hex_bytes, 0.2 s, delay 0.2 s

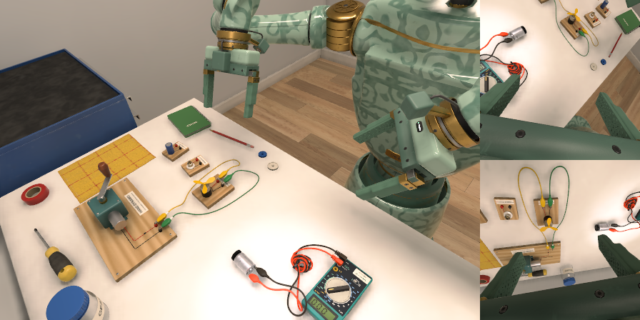R -57 346 531, -18 91 -38, 82 -8 -57, 102. L 181 353 341, -61 74 27, 20 -18 96, 107. Camera 572, -6 69 72, 100 8 0

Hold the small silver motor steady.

77180B8B07A17FF6891BF8237868AE7EE7F06150DF
